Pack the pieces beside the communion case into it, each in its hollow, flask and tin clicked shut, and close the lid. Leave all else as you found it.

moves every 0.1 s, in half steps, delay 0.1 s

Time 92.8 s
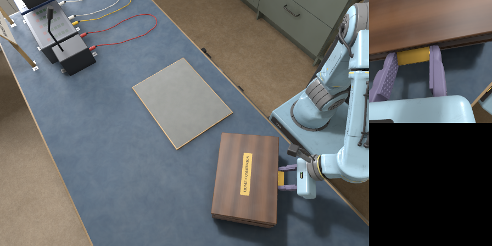C564 R555696301432572513519500598044e597619364

R506516500
R504510500
R504508500
R504506501
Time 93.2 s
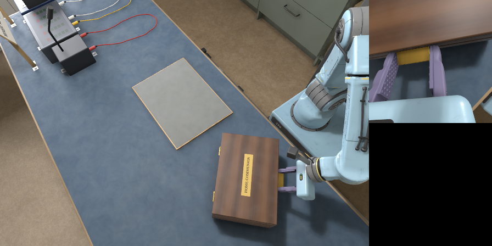C564 R555700301432572513519500598044e595620363

R504504501501500498500
R504504501
R504504501
R502504501
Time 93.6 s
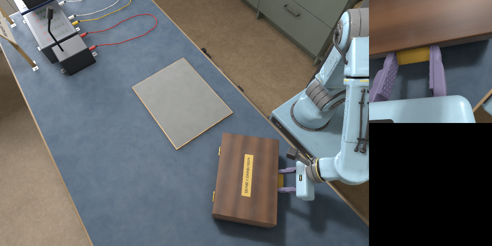C564 R555701301432573513519500598044e594620362

R502504501
R502504501
R504506501
R504508501
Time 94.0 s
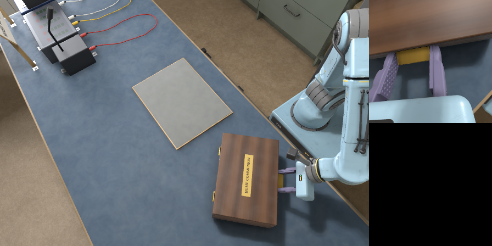C564 R556702300432572513519501598044e594620362

R502510501
hold
hold
hold
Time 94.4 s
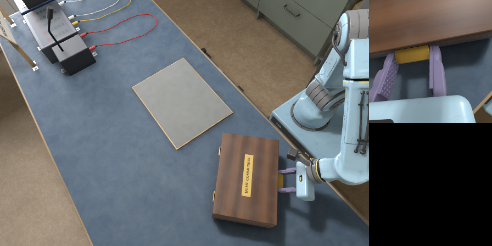C564 R556702300432572513519501598044e594620362

R500502500501500498510
R501500503500500500506
hold
R504494501
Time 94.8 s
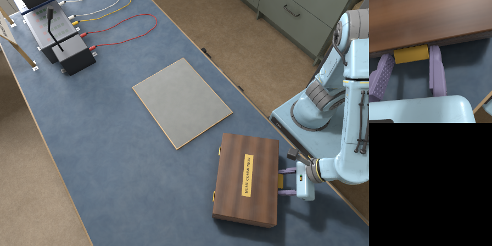C564 R556702301432572513519501598050e594620362

R513478501
R522460500
R525442497
R526432495
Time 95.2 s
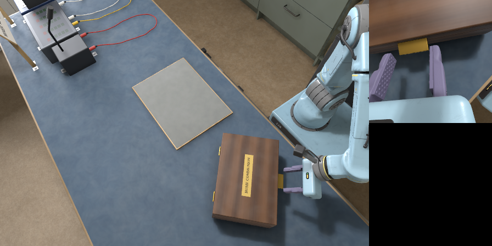C564 R560694301432572513519501598050e601618366

R525432497
R519440496
R514452497
R510466497
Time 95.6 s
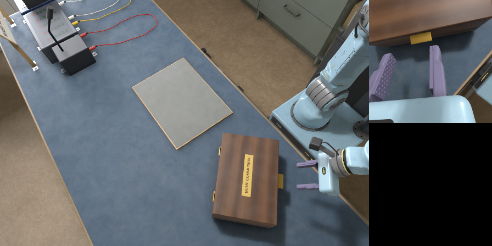C564 R565681300432573513519501598050e609617370

R505482498
hold
hold
R500500500
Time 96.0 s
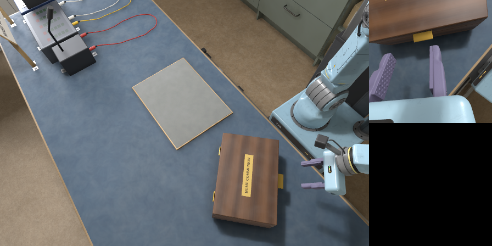C564 R565679300432572513519501598050e610616370

hold
hold
hold
hold
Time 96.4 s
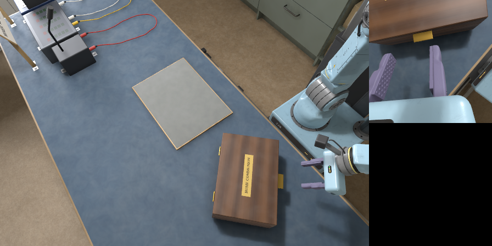C564 R565679300432572513519501598050e610616370

hold
hold
hold
hold
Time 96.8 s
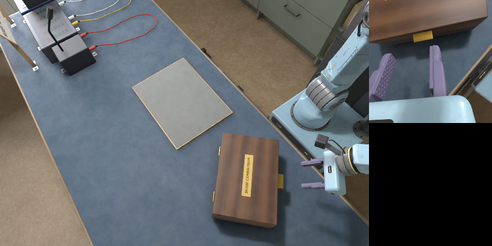C564 R565679300432572513519501598050e610616370

done
